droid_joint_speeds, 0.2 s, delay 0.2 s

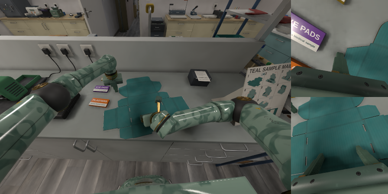R joints 70 29 -95 128 54 -111 126, 429 -59 18, 64 10 -76, 16 -99 0, 94. L joints 84 10 -78 40 102 -100 69, 646 154 12, 4 2 -100, 15 -99 -1, 0. Torso joints 310. Base. Head -5 49. Camera 153 -7 483, 66 -5 -75, -8 -100 0

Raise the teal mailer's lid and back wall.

[-0.03, 0.01, -0.02, -0.04, -0.07, 0.07, -0.04, 0.14, 0.01, -0.06, 0.00, -0.04, -0.03, 0.03, 0.01, 1.00, -0.001, 0.000, 0.000, 0.00, 0.00, 0.00]
